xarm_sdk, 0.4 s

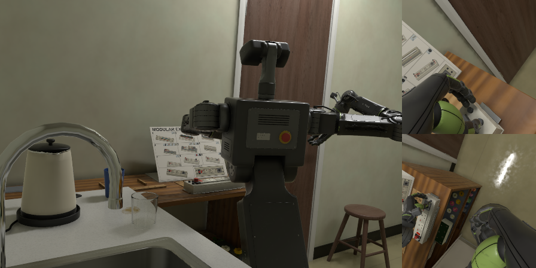R 239 -319 331, 8 94 -33, 34 -34 -88, 96, tips 15 -12 123, 21 106 124, 4 106 125, -13 107 122, -28 104 102. L 495 -103 75, 2 -2 -100, -100 3 -2, 27, tips 15 -27 125, 24 -69 126, 7 -69 127, -10 -41 66, -22 -40 59. Base. Camera -1370 577 534, 96 -23 -14, -23 -97 6
right.set_servo_cartesian([239.1, -318.9, 330.9, -110.8, -20.1, 2.4])
right.set_gripper_position(850)
right.move_thumb(15.0, -12.1, 123.1)
right.move_index(21.1, 105.7, 124.2)
right.move_middle(4.0, 106.4, 125.3)
right.move_ring(-12.5, 106.7, 121.6)
right.move_little(-28.1, 104.4, 102.2)
left.set_servo_cartesian([495.2, -102.8, 75.2, -178.9, -0.9, -91.9])
left.set_gripper_position(239)
left.move_thumb(15.0, -27.2, 125.0)
left.move_index(23.6, -69.2, 126.1)
left.move_middle(7.2, -69.3, 126.6)
left.move_ring(-9.7, -40.6, 66.0)
left.move_little(-21.6, -39.6, 58.9)
base.move(0.0, 0.0, 0.0)

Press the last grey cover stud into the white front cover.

right.set_servo_cartesian([238.3, -318.1, 331.3, -110.8, -20.1, 2.4])
right.move_thumb(14.9, -12.0, 123.1)
right.move_index(21.1, 105.6, 124.2)
right.move_middle(3.9, 106.3, 125.3)
right.move_ring(-12.6, 106.7, 121.6)
right.move_little(-28.2, 104.3, 102.2)
left.set_servo_cartesian([499.3, -102.0, 78.1, -179.7, -0.1, -92.0])
left.set_gripper_position(185)
left.move_thumb(15.0, -29.2, 124.3)
left.move_index(23.7, -65.1, 125.6)
left.move_middle(6.6, -65.6, 125.6)
left.move_ring(-9.7, -40.7, 65.7)
left.move_little(-21.5, -39.2, 59.4)
